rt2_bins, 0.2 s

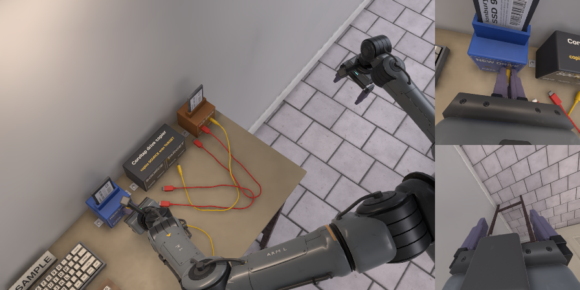R 532 -165 962, 6 9 -99, -98 -18 -7, 94. L 480 649 903, 64 30 -71, 42 -91 0, 9. Base. Camera -32 632 2144, 42 -23 -88, -45 -89 2

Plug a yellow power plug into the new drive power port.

0 128 128 128 128 128 128 0 118 124 124 128 128 128 255 128 128 128
